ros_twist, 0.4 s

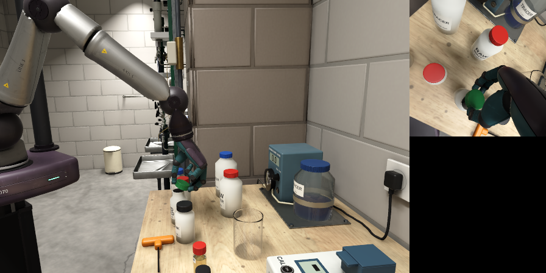R 427 325 121, -33 -28 -90, 63 65 -43, 33, tips 16 23 124, 24 71 126, 6 71 125, -10 43 56, -22 42 51. Camera 956 -213 406, -62 76 -20, 77 63 -2

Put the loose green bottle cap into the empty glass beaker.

twist: {linear: {x: 0.163, y: 0.002, z: 0.064}, angular: {x: 0.20, y: -0.33, z: -0.28}}
gripper: {position: 0.018}
thumb: {thumb_x: 0.000, thumb_y: 0.000, thumb_z: 0.000}
index: {index_x: 0.000, index_y: 0.000, index_z: 0.000}
middle: {middle_x: 0.000, middle_y: 0.000, middle_z: 0.000}
ring: {ring_x: 0.000, ring_y: 0.000, ring_z: 0.000}
little: {little_x: 0.000, little_y: 0.000, little_z: 0.000}
